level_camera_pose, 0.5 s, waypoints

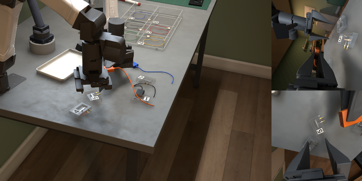R -104 684 1043, 0 100 1, 98 0 21, 52. L -58 652 1122, 13 -1 -99, -2 100 -1, 12. Camera 746, 3 55 84, 100 -5 0
R474671511500600501598500521052 L486663531513499401498600499012

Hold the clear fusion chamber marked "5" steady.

R477671515500600501592499540049 L486663531513499401498600499001
